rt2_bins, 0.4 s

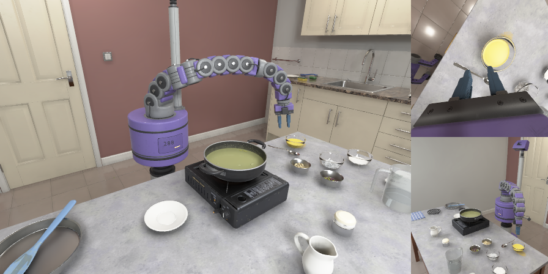R 432 584 132, 11 12 -99, 64 75 16, 36. Base. Camera 1213 -453 583, -77 50 -40, 54 84 0

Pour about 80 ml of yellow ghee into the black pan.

0 128 130 124 128 128 128 157 128 128 128
